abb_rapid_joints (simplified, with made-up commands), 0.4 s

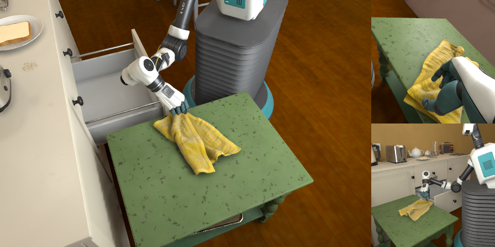R joints 47 3 84 -134 110 115, 518 -37 589, -19 7 -98, 12 99 5, 25, tips 15 19 124, 15 75 125, 7 43 74, -10 40 66, -22 39 59. Torso joints 85. Camera 1096 311 1383, -53 -29 -80, -48 88 0
MoveAbsJ [46.8,2.6,84.4,-133.8,109.6,115.4], v10, fine, tool0;
g_MoveTo 25.3;
Set_thumb [15.1,18.9,124.5];
Set_index [14.9,74.7,125.2];
Set_middle [6.5,43.5,73.8];
Set_ring [-10.3,40.1,65.9];
Set_little [-21.5,39.2,59.4];
Set_torso [84.7];

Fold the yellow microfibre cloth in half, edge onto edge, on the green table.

MoveAbsJ [51.9,-1.3,89.2,-138.5,111.4,125.9], v200, fine, tool0;
Set_thumb [14.6,18.1,124.0];
Set_index [14.8,74.8,125.2];
Set_middle [6.5,43.6,73.6];
Set_ring [-10.4,40.0,65.9];
Set_little [-21.3,39.2,59.4];
